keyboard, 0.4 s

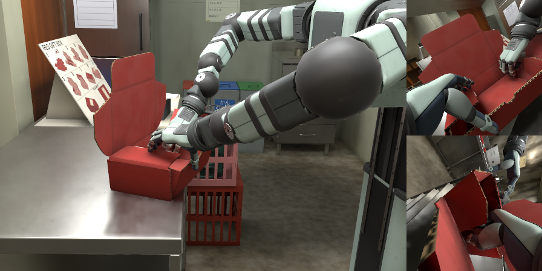R -68 370 989, -37 93 4, -28 -7 -96, 0, tips 11 33 104, 18 43 105, 3 43 104, -11 41 102. L -52 315 822, -16 86 49, 85 37 -38, 81, tips 13 11 103, 18 -90 104, 4 -91 105, -11 -91 102. Base. Camera 1244, 1 31 95, 100 -2 0

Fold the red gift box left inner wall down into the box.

R> k1 l3 middle 0 1 1 L> ring 1 -1 0
